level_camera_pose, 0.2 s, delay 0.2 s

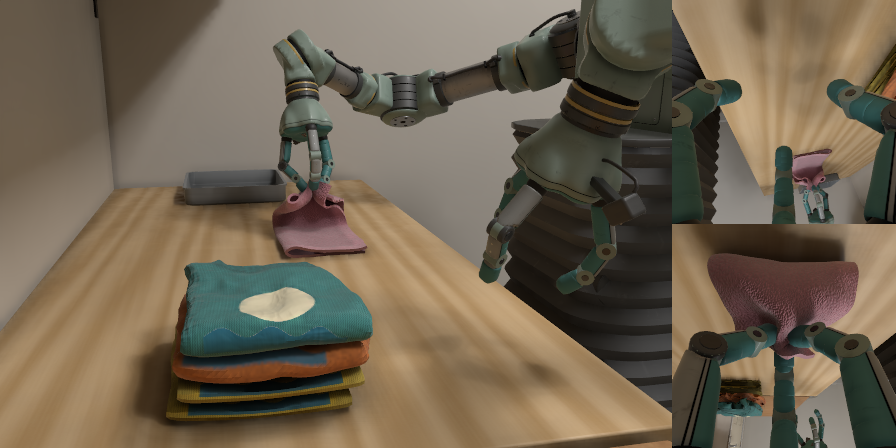R -42 199 1076, 11 92 -38, 96 -20 -21, 8, tips 0 -13 145, 9 6 145, -9 5 144. L 183 185 593, -26 92 29, -76 -1 -65, 79, tips 0 48 147, 41 -24 147, -41 -24 147. Base. Camera 289, 0 24 97, 100 0 0
R489550519511592462596480479008t500500500i500500500m500500500 L546546398474592529424499435079t500500500i500500500m500500500 B500500500

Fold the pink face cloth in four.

R491549514507597475596487476000t500507496i491494495m509495494 L546546398474592529424499435080
